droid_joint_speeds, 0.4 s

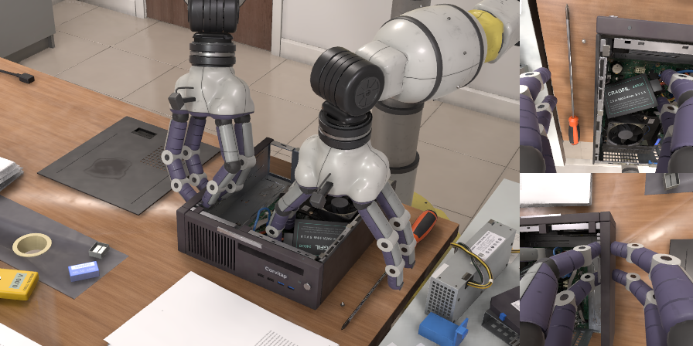R joints 85 -11 -85 28 80 -66 125, 999 123 81, 30 22 -93, 11 -98 -19, 11, tips 29 -18 233, 29 18 233, -29 21 233, -29 -6 232. L joints 82 17 -74 33 -104 95 -65, 953 382 53, -7 0 -100, 16 -99 -1, 202, tips 29 114 235, 29 -115 234, -29 -116 235, -29 116 235. Torso joints 591. Camera 1924 924 930, -67 -50 -55, -61 79 2

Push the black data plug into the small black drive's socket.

[0.00, 0.00, 0.00, 0.00, 0.00, 0.00, 0.00, 1.00, 0.000, 0.000, 0.000, 0.000, 0.000, 0.000, 0.000, 0.000, 0.000, 0.000, 0.000, 0.000, -0.02, 0.05, 0.01, 0.11, 0.00, 0.01, 0.15, 0.00, 0.000, 0.003, 0.002, 0.000, 0.000, 0.000, 0.000, 0.000, 0.000, 0.000, 0.000, 0.000, 0.000]
